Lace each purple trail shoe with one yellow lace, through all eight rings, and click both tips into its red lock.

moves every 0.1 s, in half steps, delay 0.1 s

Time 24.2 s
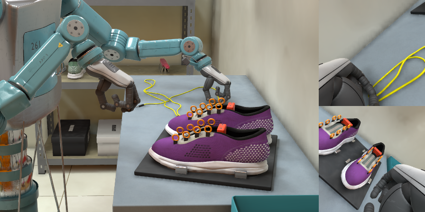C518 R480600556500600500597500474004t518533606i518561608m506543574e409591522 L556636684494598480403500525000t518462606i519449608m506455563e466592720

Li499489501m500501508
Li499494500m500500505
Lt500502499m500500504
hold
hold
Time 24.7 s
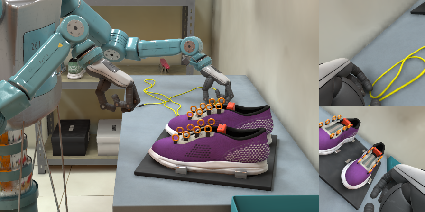C518 R480600556500600500597500474004t518533606i518561608m506543574e409591522 L556636684494598480403500525009t518471607i518436608m506457573e466592720

hold
hold
hold
L500496500
L500484500
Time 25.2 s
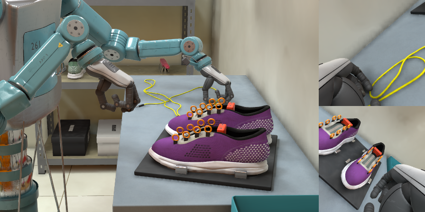C518 R480600556500600500597500474004t518533606i518561608m506543574e409591522 L556636684494598480403500525010t518471606i518435608m506457574e466592720

L497470503
L485460508500494500500
L465460515500488500500
L438472526500480500500
L418486535500472500500
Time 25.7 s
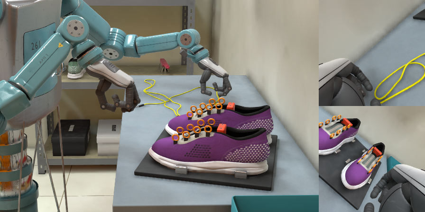C518 R480600556500600500597500474004t518533606i518561608m506543574e409591522 L552628686495598480402500521010t518471606i518435608m506457574e463592725

L405494540500468500500
L401496541500466500500e405518542
L401496541499466502500e403516532
L401498541499466502500
L404500538500466502500
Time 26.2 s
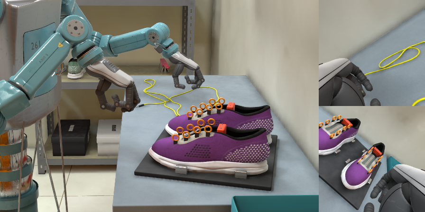C518 R480600556500600500597500474004t518533606i518561608m506543574e409590522 L529626696502598479400500493010t518471606i518435608m506457574e440597737

L412504536500466502500
L425510531500464502500
L438512526500468502500
L457510517500476502500
L474508513502484500500
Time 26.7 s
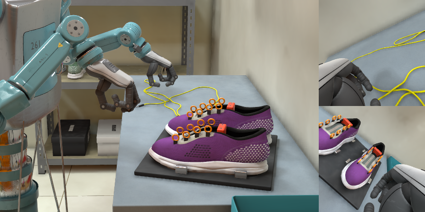C518 R480600556500600500597500474004t518533606i518561608m506543574e409590522 L508627704507598480407500464010t518471606i518435608m506457574e418599738

L489504505
L496502501
hold
hold
hold
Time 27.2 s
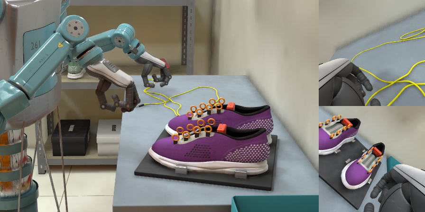C518 R480600556500600500597500474004t518533606i518561608m506543574e409590522 L504628706509598482410500457010t518471606i518435608m506457574e414600736

hold
L501510496
L499520488
L500530482
L499534480
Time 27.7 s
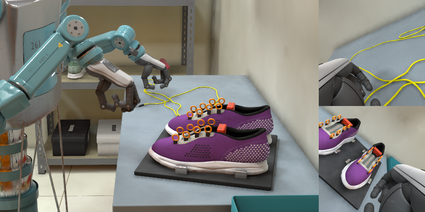C518 R480600556500600500597500474004t518533606i518561608m506543574e409590522 L504630705509598482410500457010t518471606i518435608m506457574e414601735

L501530485
L500524492
L500516498
L500510500
hold
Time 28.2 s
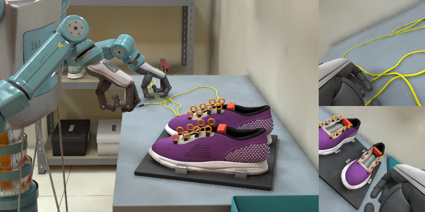C518 R480600556500600500597500474004t518533606i518561608m506543574e409590522 L504637702509598482410500457010t518471606i518435608m506457574e412603732

L500502500
hold
hold
Lt500495500i501505500
hold
